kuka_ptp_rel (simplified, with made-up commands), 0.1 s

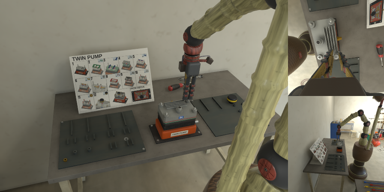R joints -11 2 30 98 0 50 -80, 529 94 984, 0 -1 -100, 100 1 0, 20. Torso joints 175. Base. Camera -275 417 1582, 80 -12 -59, -15 -99 0

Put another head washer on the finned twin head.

GRIP(14.1)
